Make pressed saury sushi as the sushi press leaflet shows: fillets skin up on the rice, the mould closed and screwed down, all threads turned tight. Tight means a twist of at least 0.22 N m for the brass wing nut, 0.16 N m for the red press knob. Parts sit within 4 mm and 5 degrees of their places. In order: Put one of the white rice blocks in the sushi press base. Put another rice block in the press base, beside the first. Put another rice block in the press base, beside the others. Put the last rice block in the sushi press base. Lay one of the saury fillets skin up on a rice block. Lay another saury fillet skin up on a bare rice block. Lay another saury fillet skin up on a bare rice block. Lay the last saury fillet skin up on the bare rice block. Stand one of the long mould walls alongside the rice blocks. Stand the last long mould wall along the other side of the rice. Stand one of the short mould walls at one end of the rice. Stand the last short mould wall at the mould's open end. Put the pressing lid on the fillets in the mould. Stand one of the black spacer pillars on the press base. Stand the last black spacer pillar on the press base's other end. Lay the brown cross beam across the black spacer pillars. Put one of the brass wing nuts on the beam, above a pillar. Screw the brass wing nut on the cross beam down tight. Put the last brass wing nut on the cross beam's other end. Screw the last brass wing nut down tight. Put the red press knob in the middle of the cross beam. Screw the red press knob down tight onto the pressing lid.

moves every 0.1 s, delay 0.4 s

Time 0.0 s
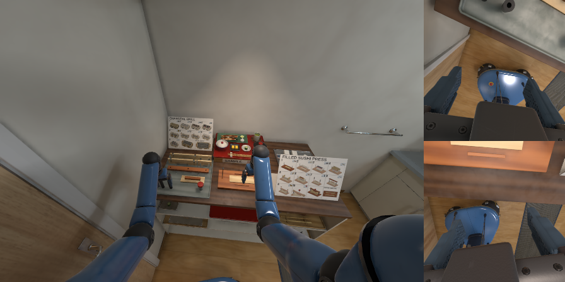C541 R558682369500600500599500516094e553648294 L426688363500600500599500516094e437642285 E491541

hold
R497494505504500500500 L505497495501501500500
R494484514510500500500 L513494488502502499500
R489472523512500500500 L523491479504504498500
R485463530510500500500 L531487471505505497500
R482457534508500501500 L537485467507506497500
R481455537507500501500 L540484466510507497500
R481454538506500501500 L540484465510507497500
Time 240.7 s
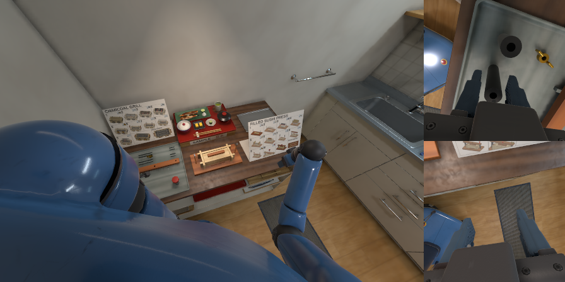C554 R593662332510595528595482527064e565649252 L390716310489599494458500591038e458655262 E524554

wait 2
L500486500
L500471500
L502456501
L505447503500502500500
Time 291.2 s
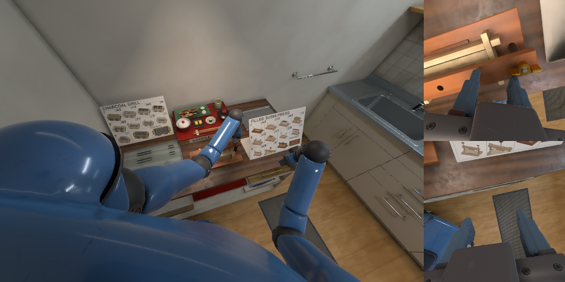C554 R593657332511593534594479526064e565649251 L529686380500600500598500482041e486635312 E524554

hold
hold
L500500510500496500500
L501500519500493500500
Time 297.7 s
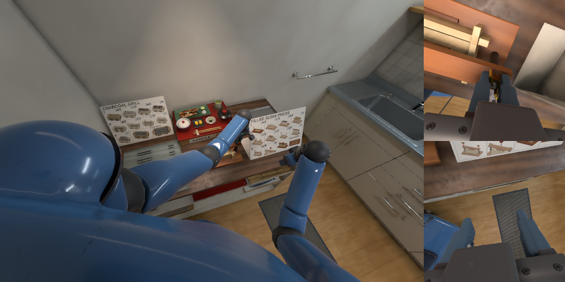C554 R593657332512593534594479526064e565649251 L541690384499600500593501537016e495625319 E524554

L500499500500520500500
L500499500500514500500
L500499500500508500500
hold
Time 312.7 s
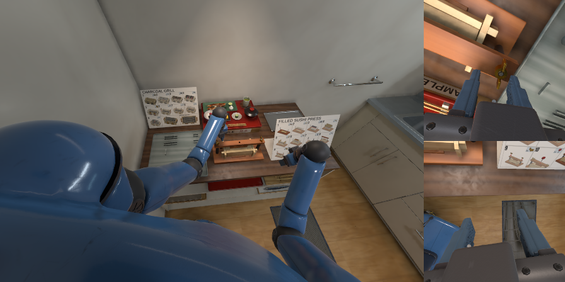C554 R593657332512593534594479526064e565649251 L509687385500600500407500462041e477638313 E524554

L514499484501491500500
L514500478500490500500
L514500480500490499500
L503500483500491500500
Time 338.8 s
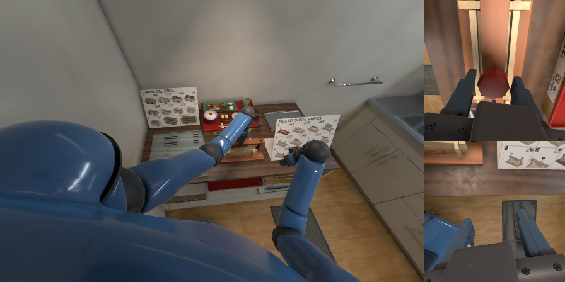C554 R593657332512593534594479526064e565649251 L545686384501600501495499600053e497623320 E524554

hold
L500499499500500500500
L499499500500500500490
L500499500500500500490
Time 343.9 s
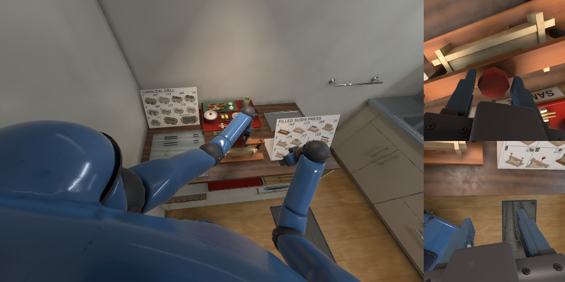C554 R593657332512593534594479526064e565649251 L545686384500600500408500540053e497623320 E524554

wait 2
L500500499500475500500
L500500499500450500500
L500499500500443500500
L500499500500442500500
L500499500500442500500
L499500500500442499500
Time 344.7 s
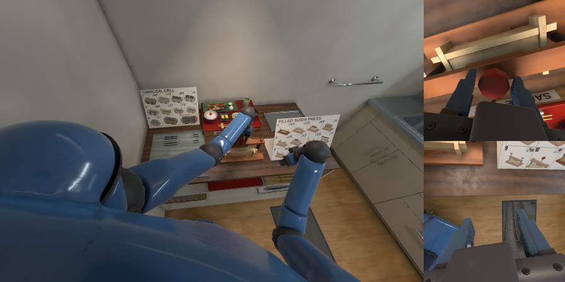C554 R593657332512593534594479526064e565649251 L545686384500600500403500525053e497623320 E524554

L500500500500442499500
L500500499500441500500
L500499499500442500500
L500500500499442500500
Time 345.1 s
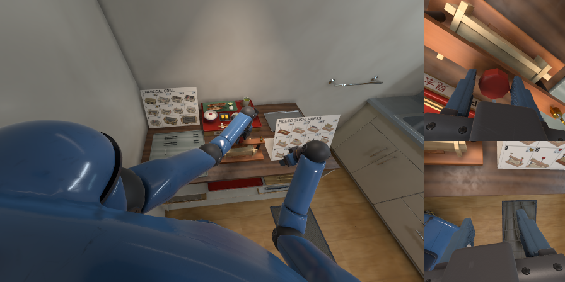C554 R593657332512593534594479526064e565649251 L545686384500600500419500441053e497623320 E524554

L500500500499442500500
L500499500500442500500
L500499500500442500500
L499500500500441500500
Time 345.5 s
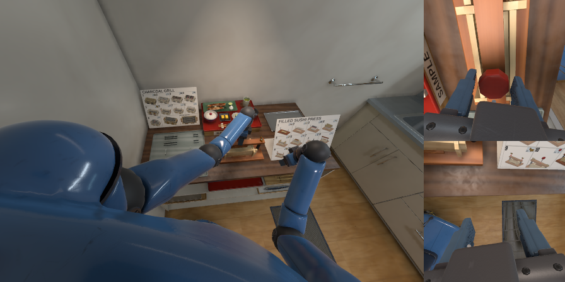C554 R593657332512593534594479526064e565649251 L545686384500600501495501400053e497623319 E524554

L499500500500441500500
L500499499500442499500
L500499500500442499500
L500500500500442500500
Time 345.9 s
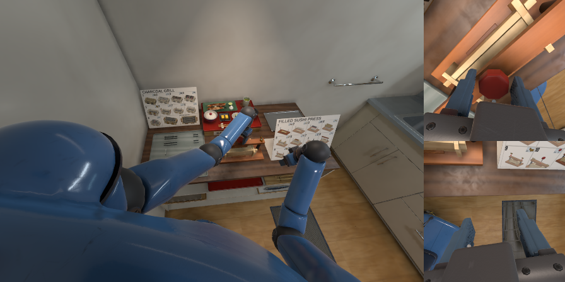C554 R593657332512593534594479526064e565649251 L545686384500600500575500433053e497623320 E524554

L500500500500442500500
L500500499500442500500
L500500500500442499500
L500499500500441499500
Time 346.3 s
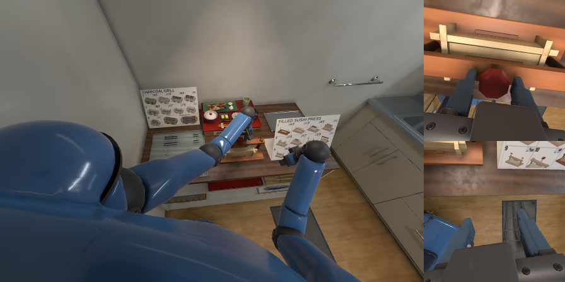C554 R593657332512593534594479526064e565649251 L545686384501600500599499517053e497623319 E524554

L499499500499441500500
L500500499499442500500
L500500500500442500500
L500500500500446500460
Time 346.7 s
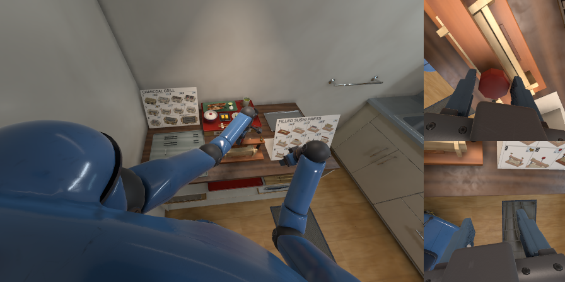C554 R593657332512593534594479526064e565649251 L545686384500600501549499587053e497623319 E524554

L500499500500467500460
L500499500500488500460
hold
L500500499501500500460
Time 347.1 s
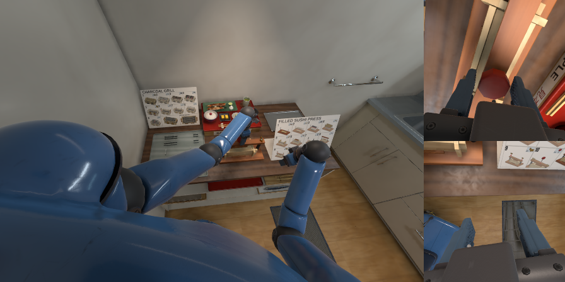C554 R593657332512593534594479526064e565649251 L545686384500600500462500593053e497623320 E524554

L500500500501501500490
L500500500500501500490
L500500500500500500490
hold
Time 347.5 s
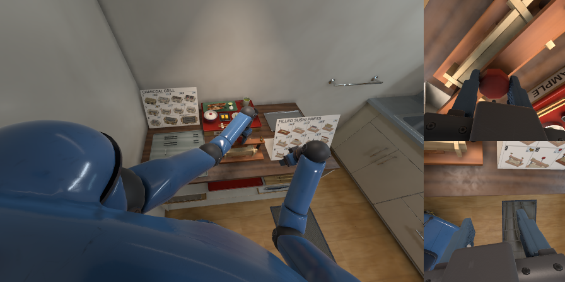C554 R593657332512593534594479526064e565649251 L545686384500600500436500577042e497623320 E524554

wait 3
L500500500500525500500
L500500500500550500500
L500500500501557500500
L500500500501558500500
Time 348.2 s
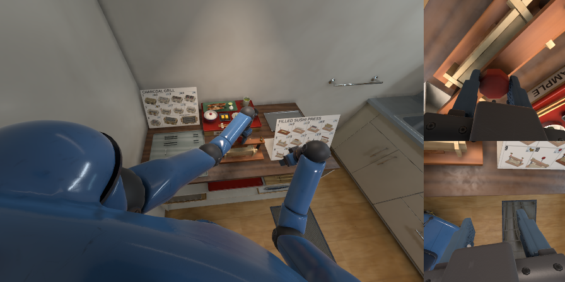C554 R593657332512593534594479526064e565649251 L545686384501600500437500577042e497623320 E524554

L500500500501558500500
L500500500501558500500
L500500500501559500500
L500500500501559500500
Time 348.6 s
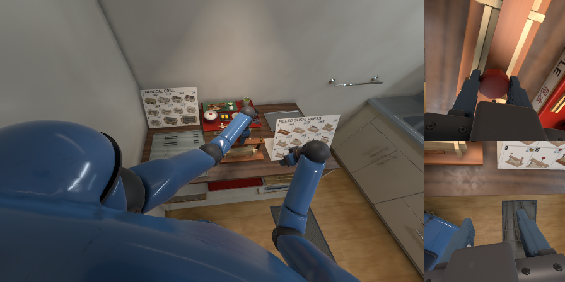C554 R593657332512593534594479526064e565649251 L545686384501600500491500600042e497623320 E524554

L500500500501558500500
L500500500501558500500
L500500500501558500500
L500500500501558500500
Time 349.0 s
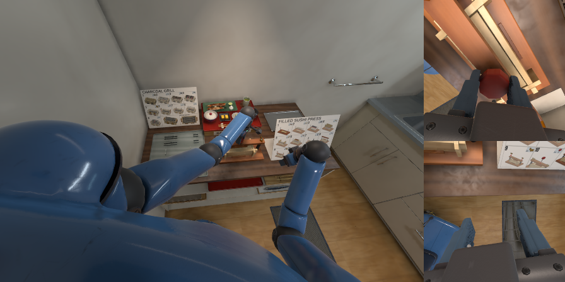C554 R593657332512593534594479526064e565649251 L545686384500600500572500570042e497623320 E524554

L500500500501558500500
L500500500500558500500
L500500500500559500500
L500500500500559500500
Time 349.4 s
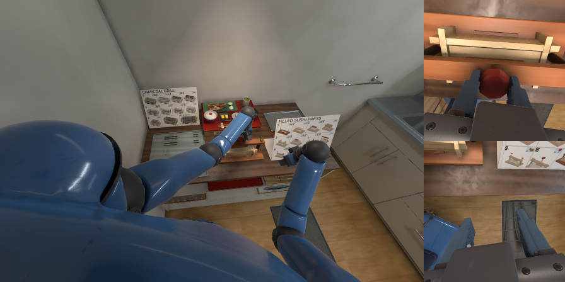C554 R593657332512593534594479526064e565649251 L545686384500600500599500488042e497623320 E524554

L500500500500558500500
L500500500500558500500
L500500500500558500500
L500500500500558500500
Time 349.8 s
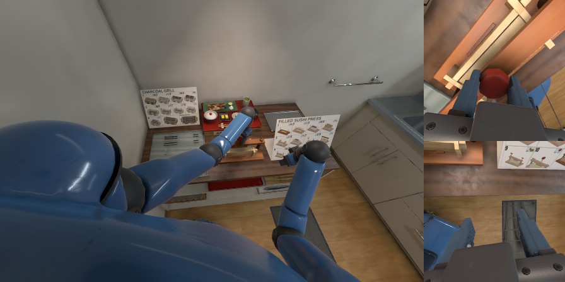C554 R593657332512593534594479526064e565649251 L545686384500600500553500415042e497623320 E524554

L500500500500559500500
L500500500500559500500
L500500500500558500500
L500500500501558500500
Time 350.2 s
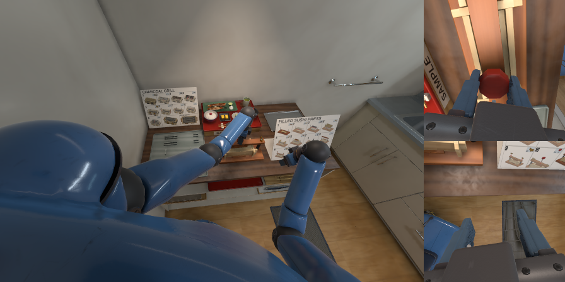C554 R593657332512593534594479526064e565649251 L545686384500600500467500406042e497623320 E524554

L500500500501558500500
L500500500500554500511
L500500500500534500500
hold
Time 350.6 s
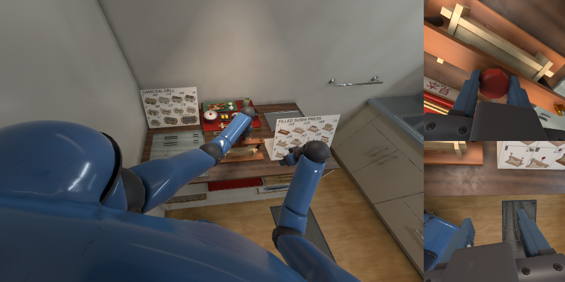C554 R593657332512593534594479526064e565649251 L545686384500600500406500467042e497623320 E524554

hold
L500499500500500500500
hold
hold
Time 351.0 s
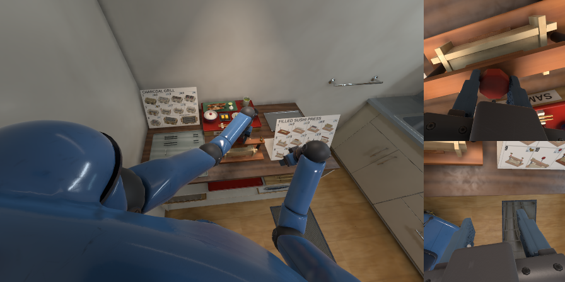C554 R593657332512593534594479526064e565649251 L545686384500600500408500538042e497623320 E524554

hold
L500500499500475500500
L500500500500450500500
L500500500500443500500
L500500500500442500500
L499500499500441500500
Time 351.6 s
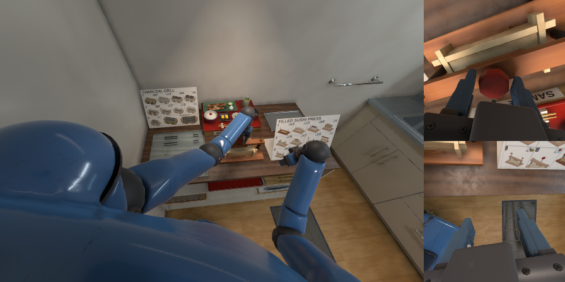C554 R593657332512593534594479526064e565649251 L545686384500600500408500540053e497623320 E524554

L499499499500442500500
L500499500500442500500
L500500500500442500500
L500500500500442500500
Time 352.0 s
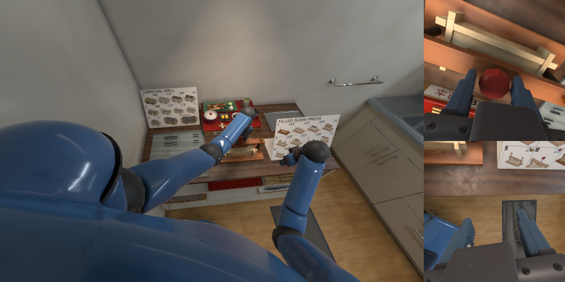C554 R593657332512593534594479526064e565649251 L545686384500600500408500460053e497623320 E524554

L500500500500442499500
L500499500500442499500
L500500500500441500500
L500500499499441500500
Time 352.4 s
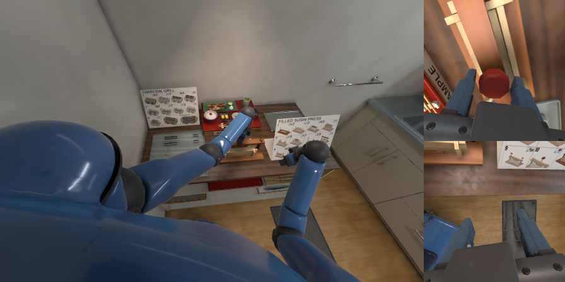C554 R593657332512593534594479526064e565649251 L545686384500600500473500404053e497623320 E524554

L500499499499442500500
L500499500500442500500
L500500500500442500500
L500500500500442500500
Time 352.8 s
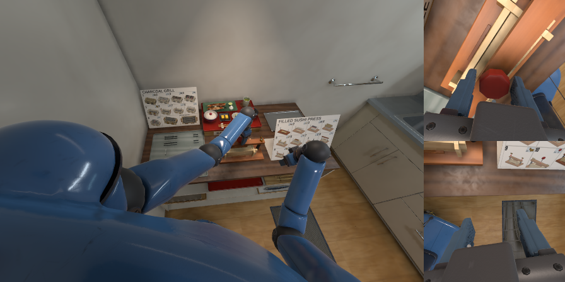C554 R593657332512593534594479526064e565649251 L545686384500600501559500419053e497623319 E524554

L500499500500442500500
L500499500500442499500
L500500500500441499500
L499500500500441500500
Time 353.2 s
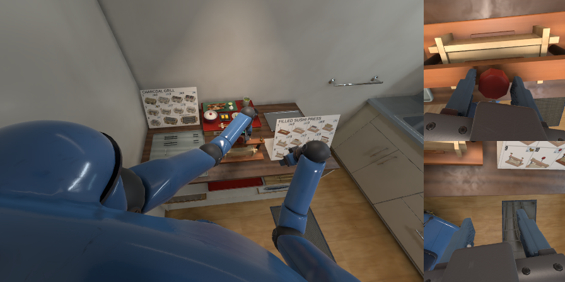C554 R593657332512593534594479526064e565649251 L545686384500600500600500495053e497623320 E524554

L499499500500442500500
L500499499500442500500
L500500499500442500500
L500500500500442500500
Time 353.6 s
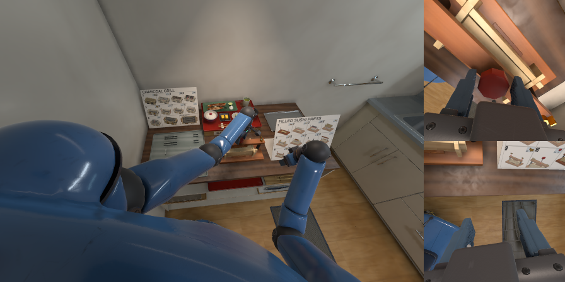C554 R593657332512593534594479526064e565649251 L545686384501600500566499575053e497623320 E524554

L500500500500446500460
L500500500500467500460
L500500500500489500460
hold
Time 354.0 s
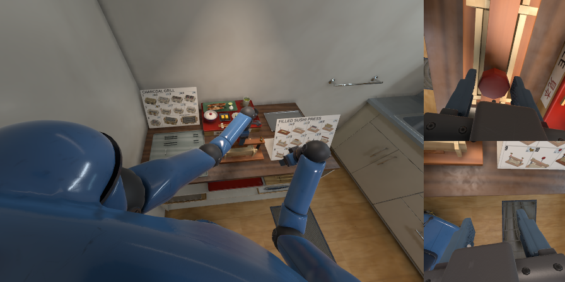C554 R593657332512593534594479526064e565649251 L545686384500600500484500599053e497623319 E524554

L500499500500500500490
L500499500500500500490
L500499500500500500490
hold
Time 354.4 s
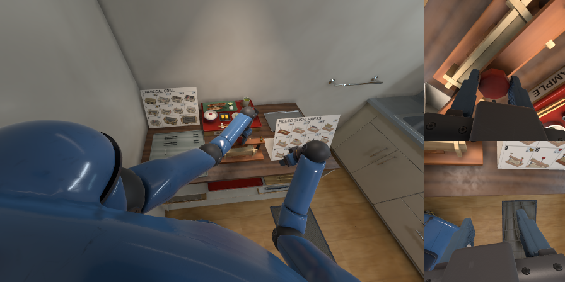C554 R593657332512593534594479526064e565649251 L545686384500600500437500578042e497623320 E524554

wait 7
L500498500500525499500
L500498500500549500500
L500498500500557500500
L500498500500558500500
L500498500500559500500
L500498500500559500500
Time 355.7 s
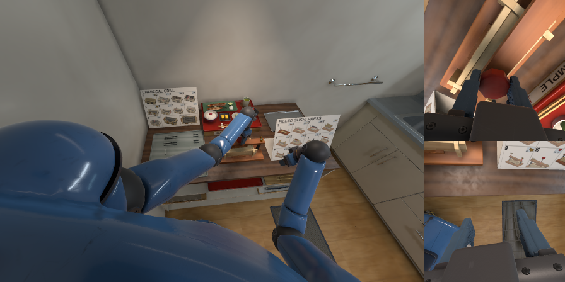C554 R593657332512593534594479526064e565649251 L545686384500600500459500591042e497623319 E524554

L500498500500558500500
L500498500500558500500
L500498501500558500500
L500498501500558500500
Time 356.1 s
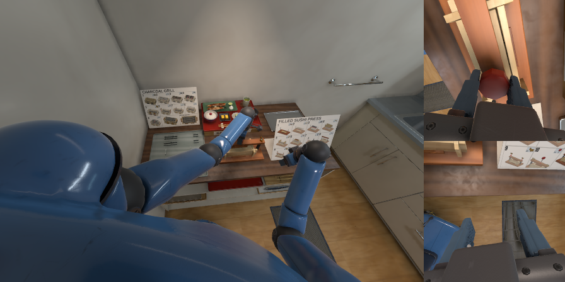C554 R593657332512593534594479526064e565649251 L545686384500600500545500589042e497623319 E524554

L500498501500558500500
L500498501501559500500
L500498500501559500500
L500498500500558500500
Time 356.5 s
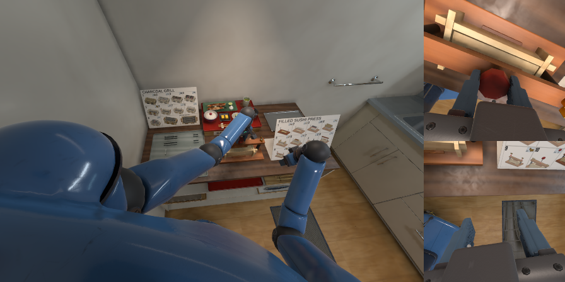C554 R593657332512593534594479526064e565649251 L545686384500600500598500521042e497623320 E524554

L500498500500558500500
L500498501501558500500
L500498501501559500500
L500498501501558500500
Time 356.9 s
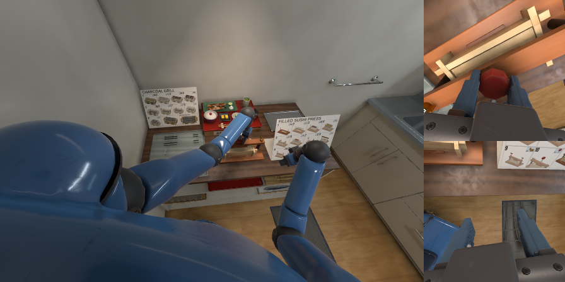C554 R593657332512593534594479526064e565649251 L545686384500600500578500437042e497623319 E524554

L500498500501558500500
L500498500501559500500
L500498500501559500500
L500498500501558500500
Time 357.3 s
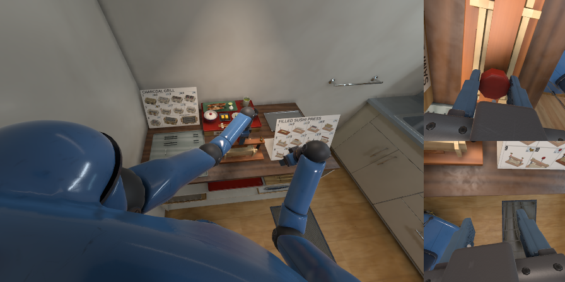C554 R593657332512593534594479526064e565649251 L545686384500600500500500400042e497623320 E524554

L500498500501558500500
L500498500501558500500
L500498500500558500500
L500498500500555500511
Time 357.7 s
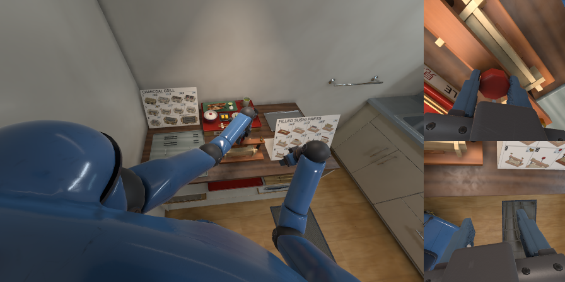C554 R593657332512593534594479526064e565649251 L545687384500600500422500438042e497623319 E524554

L500498500500534499500
hold
L499500499500502500500
hold
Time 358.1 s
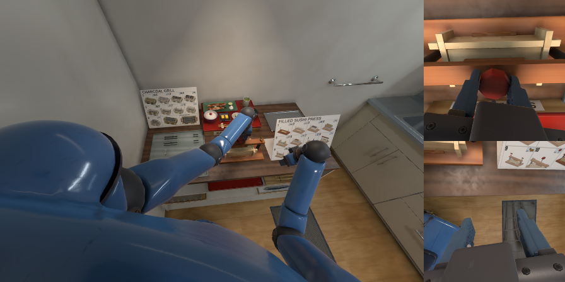C554 R593657332512593534594479526064e565649251 L545687384500600500402500521042e497623320 E524554

hold
L500500500
hold
hold
